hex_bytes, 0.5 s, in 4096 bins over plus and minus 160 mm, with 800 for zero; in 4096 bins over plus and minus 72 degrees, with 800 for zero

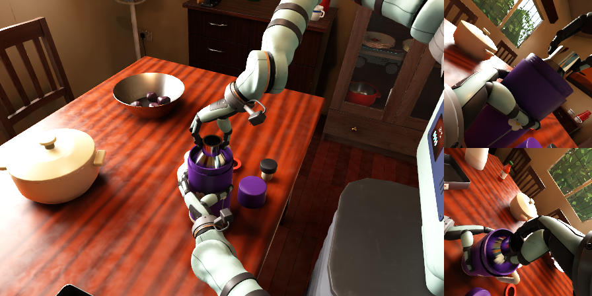R -6 440 562, 0 100 0, -98 0 20, 37, tips 12 13 104, 18 62 105, 4 63 105. L -7 546 557, 42 -3 91, 91 0 -42, 81, tips 13 13 102, 18 -97 98, 4 -98 100. Base. Camera 674, 2 63 78, 100 -4 0

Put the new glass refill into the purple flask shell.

8047FE7FA8008008006F27E96E782980F8C18197FD8A4821800800800800800800000800800800800800800800800800800800800
